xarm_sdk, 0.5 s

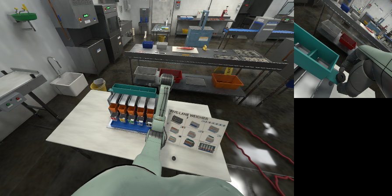R 538 -478 316, 0 0 -100, 71 -70 0, 17, tips 13 30 149, 27 78 150, 9 54 84, -13 51 75. Base. Head -33 45. Camera 98 -45 881, 59 -39 -71, -55 -83 0
arm.set_servo_cartesian([537.9, -478.4, 316.1, 179.9, 0.0, 45.3])
arm.set_gripper_position(125)
arm.move_thumb(12.9, 30.0, 148.7)
arm.move_index(27.1, 78.1, 150.0)
arm.move_middle(8.6, 54.1, 84.2)
arm.move_ring(-13.4, 50.9, 74.9)
base.move(0.0, 0.0, 0.0)
head.move(-33.5, 45.1)

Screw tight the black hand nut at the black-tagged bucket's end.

arm.set_servo_cartesian([537.7, -478.7, 316.2, 179.9, 0.0, 45.3])
arm.set_gripper_position(0)
arm.move_thumb(11.9, 51.3, 147.8)
arm.move_index(30.3, 56.8, 146.0)
arm.move_middle(8.6, 54.1, 83.4)
arm.move_ring(-13.4, 50.9, 75.0)
base.move(0.1, 0.0, 0.0)
head.move(-33.7, 45.1)
